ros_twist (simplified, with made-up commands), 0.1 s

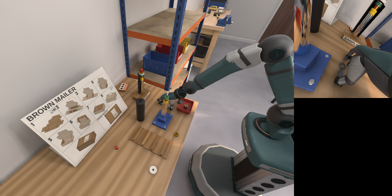R 618 -8 776, 5 17 -99, 96 -28 0, 22, tips 17 21 106, 17 73 107, 6 44 74. Base. Camera 526 598 1440, 24 -68 -70, -93 -36 3

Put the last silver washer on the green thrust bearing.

twist: {linear: {x: 0.000, y: 0.000, z: 0.000}, angular: {x: 0.00, y: 0.00, z: 0.00}}
gripper: {position: 0.021}
thumb: {thumb_x: 0.005, thumb_y: 0.023, thumb_z: -0.008}
index: {index_x: -0.003, index_y: -0.022, index_z: -0.009}
middle: {middle_x: 0.000, middle_y: 0.000, middle_z: 0.000}
cmd_vel: {linear: {x: 0.000, y: 0.000}, angular: {z: 0.00}}
